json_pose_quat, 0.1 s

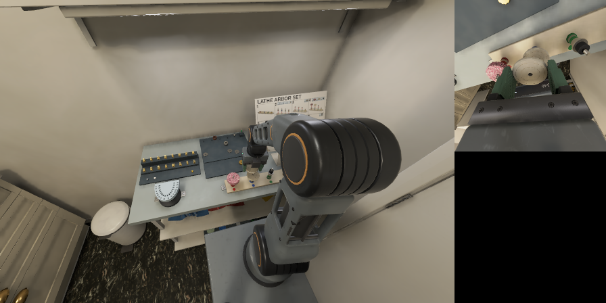R 373 -54 121, 1 1 -100, -20 -98 -1, 59. Base. Camera 16 147 664, 65 -16 -75, -24 -97 0
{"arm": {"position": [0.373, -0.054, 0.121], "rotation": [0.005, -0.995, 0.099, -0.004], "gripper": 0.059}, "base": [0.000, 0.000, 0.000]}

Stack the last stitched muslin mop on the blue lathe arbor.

{"arm": {"position": [0.362, -0.062, 0.116], "rotation": [0.002, -0.995, 0.099, -0.001], "gripper": 0.049}}
